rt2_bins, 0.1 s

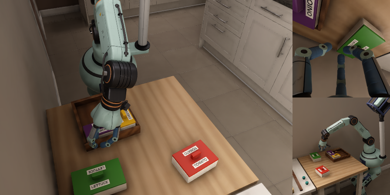R 566 -116 122, 11 -37 -92, 99 14 7, 23, tips 0 -32 146, 12 7 146, -12 7 147. Base. Camera 1048 -93 744, -71 20 -68, 27 96 0

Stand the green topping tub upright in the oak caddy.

0 147 124 126 132 127 127 212 128 128 128 128 128 128 128 128 128 128 128 128
